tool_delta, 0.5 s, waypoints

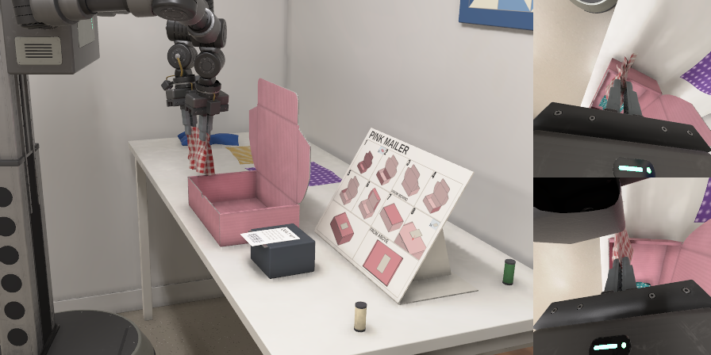R -168 424 1798, -10 99 14, 82 0 57, 3. L -213 425 1865, 10 98 -14, 82 0 57, 7. Base. Camera 1412, 0 29 96, 100 -1 0

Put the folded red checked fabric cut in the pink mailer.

R501501500500500500503 L501501500500500500498 B500500370
